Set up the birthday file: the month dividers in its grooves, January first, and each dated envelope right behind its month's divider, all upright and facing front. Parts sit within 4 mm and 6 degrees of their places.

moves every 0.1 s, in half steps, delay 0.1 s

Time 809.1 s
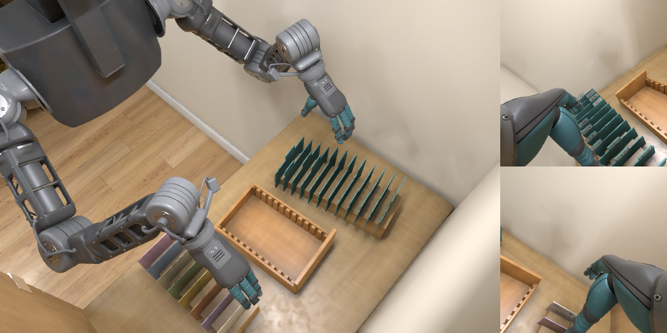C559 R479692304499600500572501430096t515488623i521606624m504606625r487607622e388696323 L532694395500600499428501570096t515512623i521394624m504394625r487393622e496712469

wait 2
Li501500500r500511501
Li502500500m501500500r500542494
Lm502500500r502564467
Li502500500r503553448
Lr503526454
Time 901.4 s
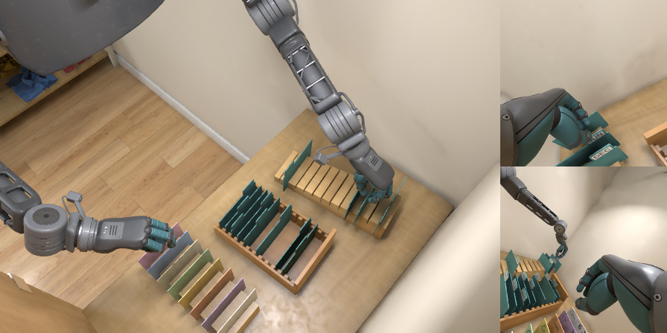C559 R443688321550587501587450501009t515534624i524559625m506559626r490540566e328646371 L558715358505600496419506558008t515465624i524441625m507441626r490460566e502655457

L498536502
L498538502
L498524500t500495500i500505500m500506500
L500512500
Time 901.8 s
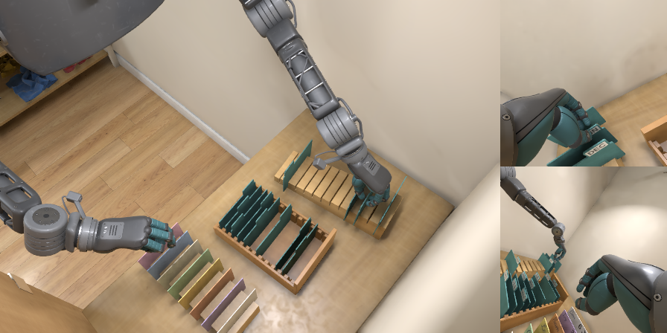C559 R443688321550587501587450501009t515534624i524559625m506559626r490540566e328646371 L558721358505600497418506558008t515465624i524441625m507441626r490460566e501655456

L500506500i500505500m499506500
Lt500495500i500506500m499505500
Lt500497499i499501500m499502499
Lt500492497i499503498m500504497r500500498
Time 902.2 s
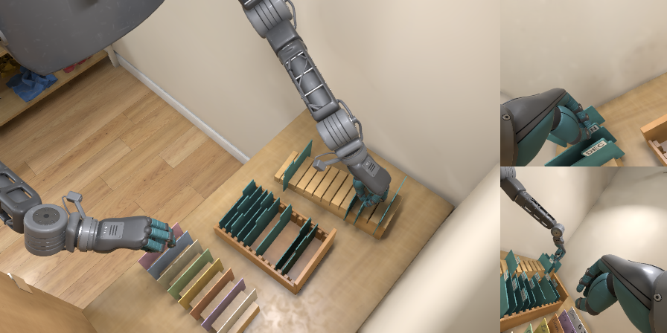C559 R443688321550587501587450501009t515534624i524559625m506559626r490540566e328646371 L558722358505600496419506558000t515461625i524447626m506447626r490460566e500656455

Lt501488495i498504497m500505496r500500497
hold
Li499506498m499506497r500500497
L500488500r500500497
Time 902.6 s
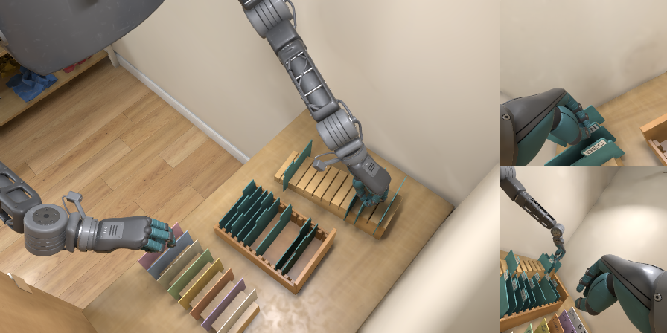C559 R443688321550587501587450501009t515534624i524559625m506559626r490540566e328646371 L558722358505600497419506558000t515459624i523446625m506446625r490460563e500656455

L500464500
L500436500r500500497
L500412500
L492398499r500499497
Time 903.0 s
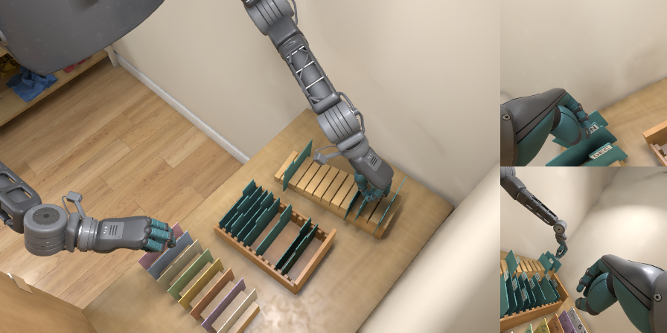C559 R443688321550587501587450501009t515534624i524559625m506559626r490540566e328646371 L558710358505600496419506558000t515460624i524447625m506447625r490460559e502654458

L480394497e520488515
L459402492500502502500
L435418486498504502500r500499498
L410444480497504504500
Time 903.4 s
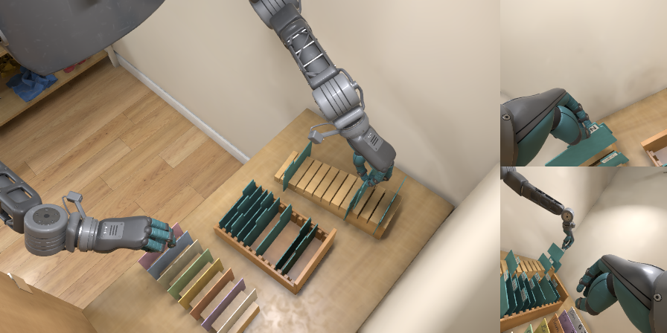C559 R443688321550587501586450501009t515534624i524559625m506559626r490540566e328646371 L550690356505600495419507559000t515460624i524447625m506447625r490459557e504653460

L396470480497502504500
L390490477497502504500r499499499
L390506477496502501500
L390518477498504502500
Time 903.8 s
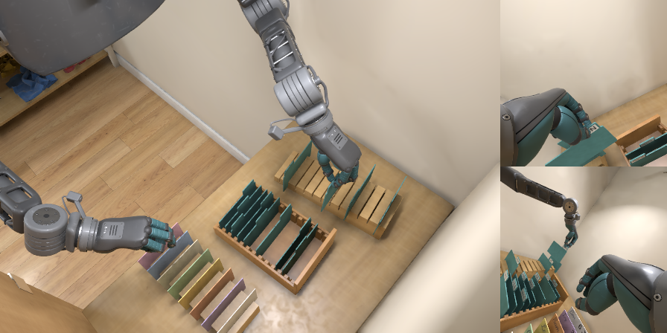C559 R443688321550587501587450501009t515534624i524559625m506559626r490540566e328646371 L528687352503600493420507560000t515460624i524447625m506447625r489457556e496657459

L392526478498504502500
L394532476497504504500e453516491
L394540478495502503500e453514493
L404540479498502502500
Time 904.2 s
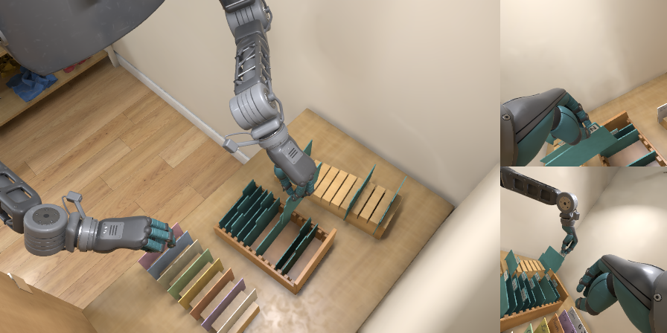C559 R443688321550587501587450501009t515534624i524559625m506559626r490540566e328646371 L506693347501600491421506561000t515460624i524447625m506447625r489457555e486661457

L416538483498502502500
L437528486
L459524492
L479514495
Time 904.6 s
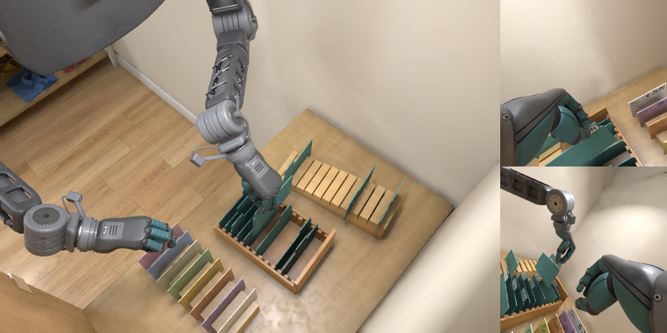C559 R443688321550587501587450501009t515534624i524559625m506559626r490540566e328646371 L492700344500599490422507562000t515460624i524447625m506447625r489457555e478663455

hold
hold
hold
hold
hold
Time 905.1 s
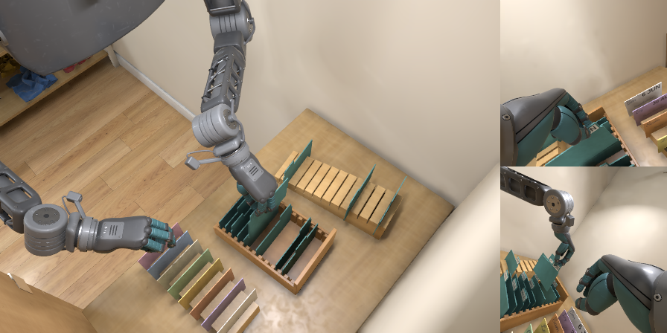C559 R443688321550587501587450501009t515534624i524559625m506559626r490540566e328646371 L491700344500599490422506562000t515460624i524447625m506447625r489457555e477663455

hold
hold
L500512498498500500500
L499528496498502500500
L498548498498502500500
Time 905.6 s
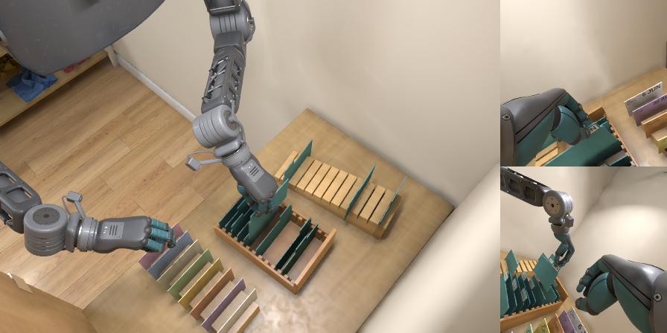C559 R443688321550587501587450501009t515534624i524559625m506559626r490540566e328646371 L491703343500599489422507562000t515460624i524447625m506447625r489457555e477663455

L500562500
L500568500
L500564498
L502550500e502500498
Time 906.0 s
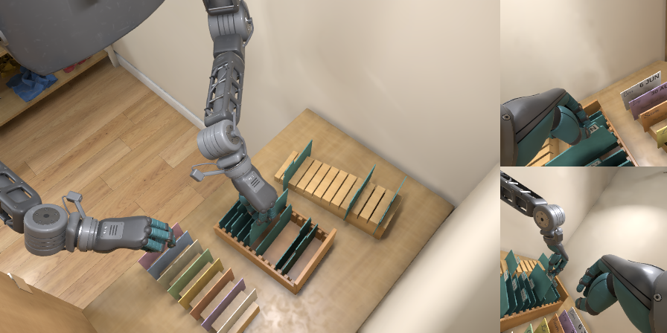C559 R443688321550587501587450501009t515534624i524559625m506559626r490540566e328646371 L490716343500599489422507563000t515460624i524447625m506447625r489457555e476663455

L504534503e506500499
L500530498503500496500t500490496i498507497m500505498
L493536491507500495500
L488544486511500492500
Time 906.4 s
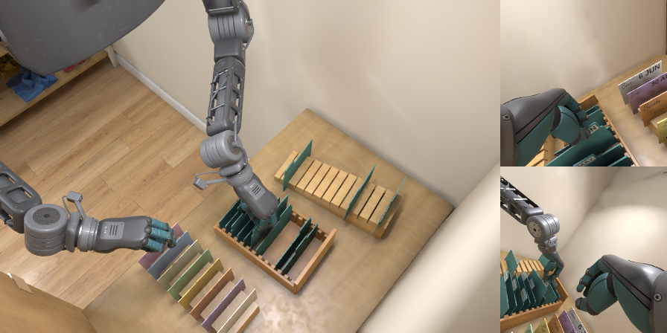C559 R443688321550587501587450501009t515534624i524559625m506559626r490540566e328646371 L490724343502600491423507563000t515460624i523447625m506447625r489457555e475663453

L490546486513500492500
L492540489509500493500
L497530495505500497500
L498516500
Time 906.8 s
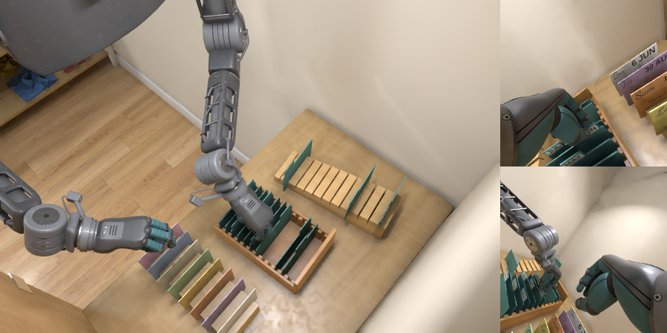C559 R443688321550587501587450501009t515534624i524559625m506559626r490540566e328646371 L489732341506600497423506563000t515460624i523447625m506447625r489457555e473664446

L500504500
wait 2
Lt500492498i499504499m500504499
Lt500497499i500501499m500501499
Lt500501500i500499500m500499500
Lt500503500i500497500m500497500
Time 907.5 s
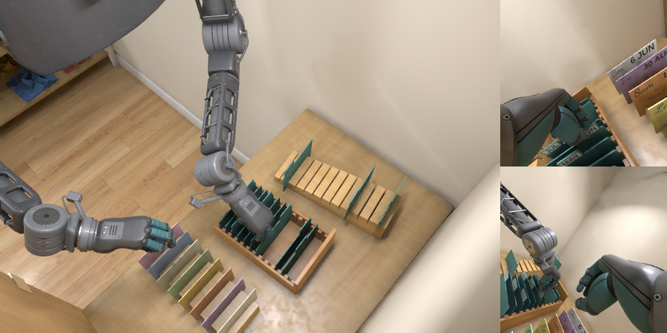C559 R443688321550587501587450501009t515534624i524559625m506559626r490540566e328646371 L489733341506600497423506563000t515461624i523447625m506447626r489457555e473664446

Lt500503500i500497500m500496500
Lm500497500
Li500498500m500497500r500501503
Li500498500r501502506
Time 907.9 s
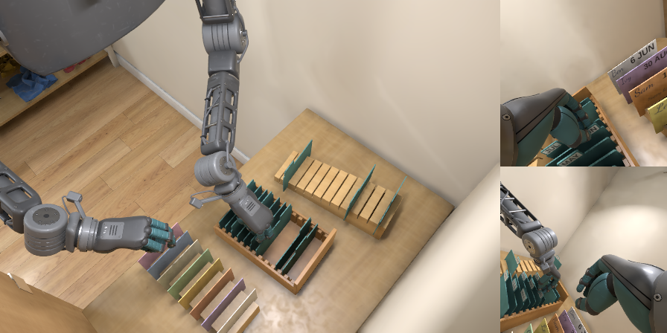C559 R443688321550587501587450501009t515534624i524559625m506559626r490540566e328646371 L489733341506600497423506563005t514464624i524444625m506443626r489457555e473664446

Lt500501500r501503507
L500498500r501502506
L500492500r500500505
L500466500
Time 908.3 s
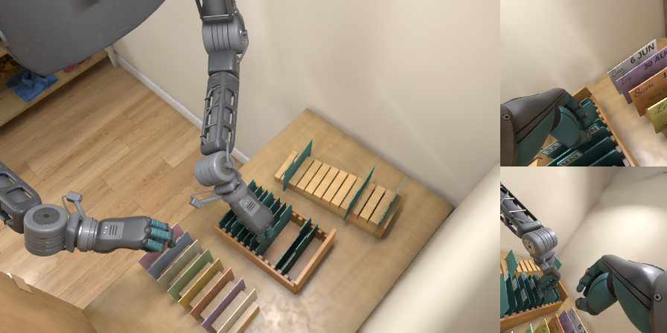C559 R443688321550587501587450501009t515534624i524559625m506559626r490540566e328646371 L489732341506600497423506563008t514465624i523442625m506441626r490460563e473664446

L500442500
L500454500r500500501
L500482502
Le506498499
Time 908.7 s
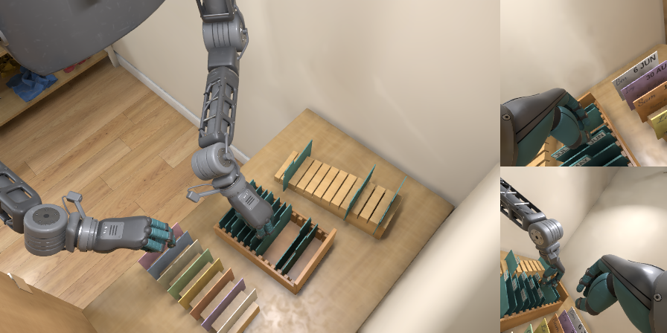C559 R443688321550587501587450501009t515534624i524559625m506559626r490540566e328646371 L489724341506600497423506563008t515465624i524442625m506441626r490460566e473664448

L500500500
hold
hold
hold
hold
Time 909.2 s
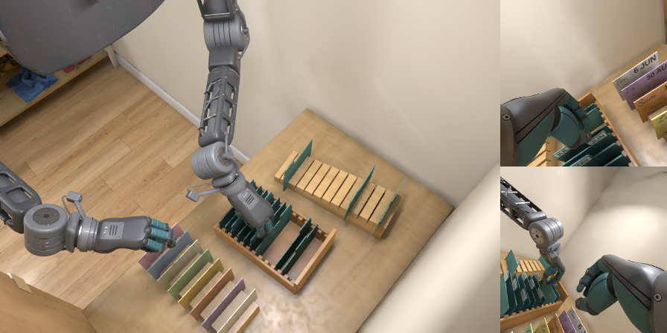C559 R443688321550587501587450501009t515534624i524559625m506559626r490540566e328646371 L488724341506600497423506563008t515465624i524442625m506441626r490460566e474664448

L498500500
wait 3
L506502501
L530506505504500501500
L575512511508498501500
L629512520510498502500e544494501
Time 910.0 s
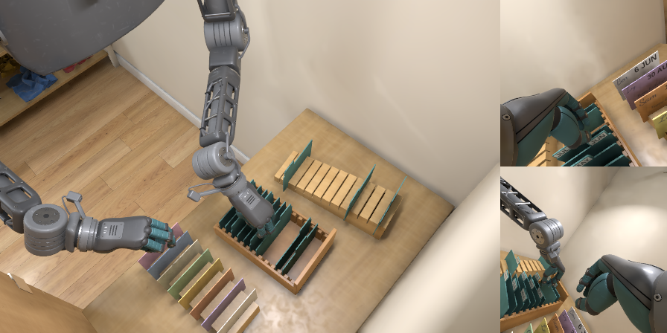C559 R443688321550587501587450501009t515534624i524559625m506559626r490540566e328645371 L492725342506600499423505563008t515465624i523442625m506441626r490460566e477663448

L674506528510498503500e558490505
L703492537507496505500e570484505
L722470544e578478506
L721450548496496501500e575474509
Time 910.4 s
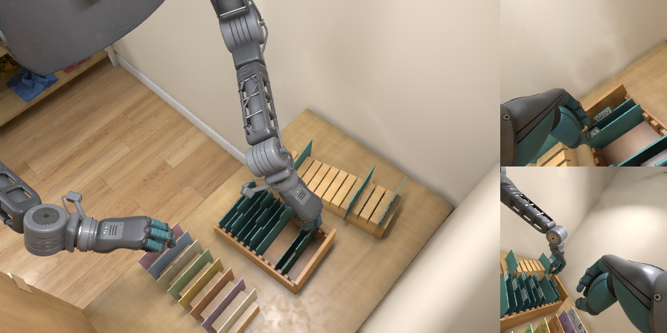C559 R443688321550587501587450501009t515534624i524559625m506559626r490540566e328646371 L529725348503600505421499562008t515465624i523442625m506441626r490460566e490660448

L705436549490494500500e569472511
L673430545488494498500e557474509
L632438536488496496500e544480507
L582458522492498497500e526488504
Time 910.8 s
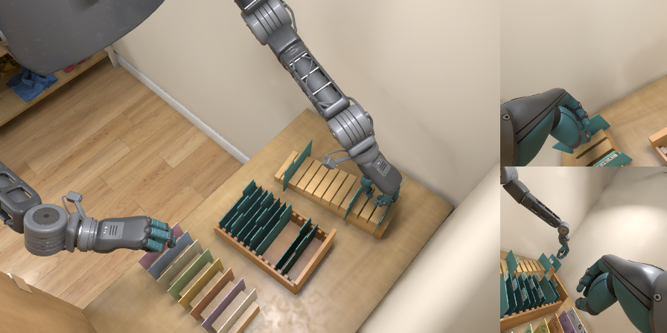C559 R443688321550586501586450501009t515534624i524559625m506559626r490540566e328646371 L569712358504600499419504559008t515465624i523442625m506441626r490460566e503655450

L535480511496498497500
hold
hold
hold
